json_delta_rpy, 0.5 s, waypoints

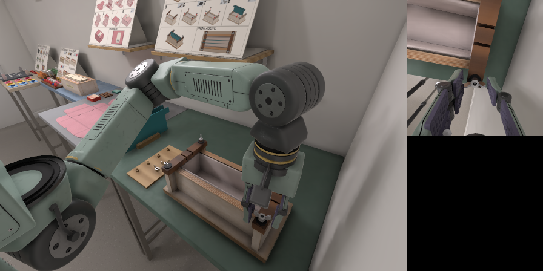R 495 -281 140, 0 0 -100, 17 -99 0, 39. Base. Camera 252 -349 478, 64 55 -54, 62 -78 -5

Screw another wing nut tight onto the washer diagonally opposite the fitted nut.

{"arm": {"position": {"x": 1.0, "y": 0.6, "z": 0.0}, "rotation": {"roll": 0.1, "pitch": -0.1, "yaw": 67.2}}, "base": {"forward": 0.0, "left": 0.1, "turn_left": 0.0}}
